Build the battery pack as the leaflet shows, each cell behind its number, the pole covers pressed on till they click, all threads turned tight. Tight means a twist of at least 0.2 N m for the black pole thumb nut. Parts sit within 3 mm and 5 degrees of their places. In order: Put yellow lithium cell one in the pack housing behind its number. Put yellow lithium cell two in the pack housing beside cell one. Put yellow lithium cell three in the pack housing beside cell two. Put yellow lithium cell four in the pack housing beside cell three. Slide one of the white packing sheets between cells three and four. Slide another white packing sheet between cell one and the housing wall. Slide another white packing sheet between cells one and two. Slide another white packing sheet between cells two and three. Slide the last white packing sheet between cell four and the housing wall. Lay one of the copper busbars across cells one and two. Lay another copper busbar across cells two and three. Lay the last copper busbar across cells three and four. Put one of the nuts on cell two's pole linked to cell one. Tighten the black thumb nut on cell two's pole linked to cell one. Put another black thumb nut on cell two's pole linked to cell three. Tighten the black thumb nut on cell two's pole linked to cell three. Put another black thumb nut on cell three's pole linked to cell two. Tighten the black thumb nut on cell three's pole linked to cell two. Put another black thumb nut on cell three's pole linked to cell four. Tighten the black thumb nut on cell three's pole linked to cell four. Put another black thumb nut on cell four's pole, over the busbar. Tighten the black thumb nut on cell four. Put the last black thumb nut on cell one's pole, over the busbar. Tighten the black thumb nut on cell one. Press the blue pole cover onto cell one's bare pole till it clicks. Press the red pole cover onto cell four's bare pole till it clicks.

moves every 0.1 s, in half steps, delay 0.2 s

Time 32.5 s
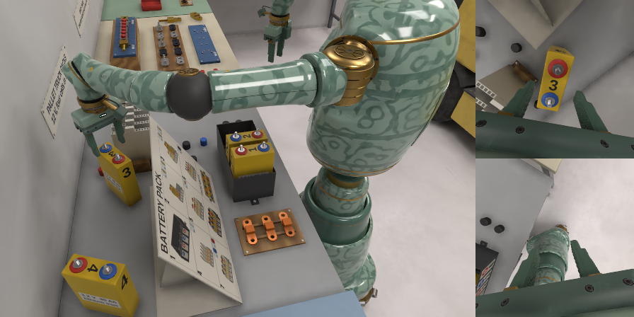C543 R536645539500600500558500582051e588578587 L416652417500600500431500427064e478587382

L502526498
hold
hold
L500498500500500500460
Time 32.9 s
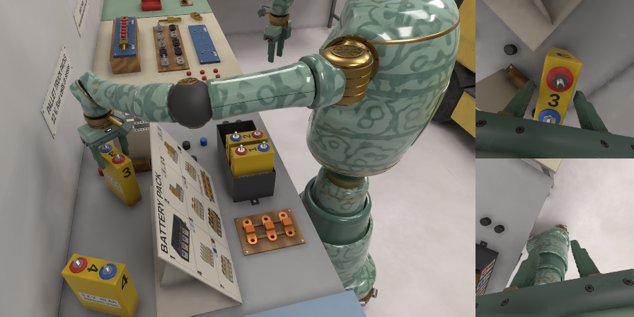C543 R536645539500600500558500582051e588578587 L416662417501600500431500427064e478592383

L500500500500500500460
L500500500500500500460
L502500500500500500490
L502494500500500500490
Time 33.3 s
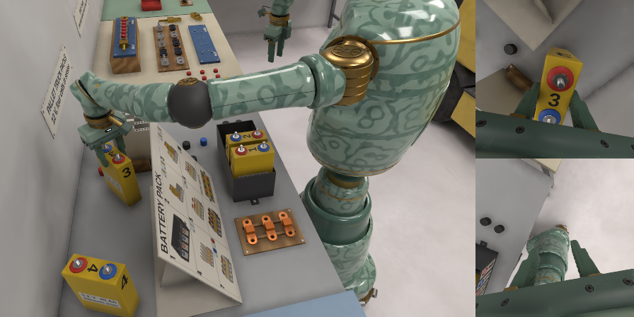C543 R536645539500600500558500582051e588578587 L416662417501600500431500427046e478592384

L502470500500500500490
L502438500
L507396505502504502500
L514366507503508504500
L516354509501510504500
